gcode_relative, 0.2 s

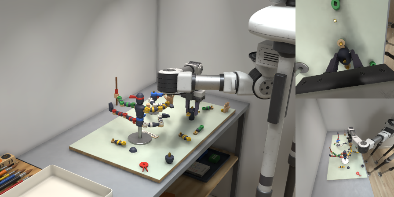R 637 -131 62, 0 0 -100, -99 -12 0, 37. Base. Camera -317 1373 866, 59 -71 -38, -77 -64 1

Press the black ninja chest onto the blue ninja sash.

G91 G1 X0.0 Y0.0 Z0.0 A0.0 B0.0 C0.0 S0.0
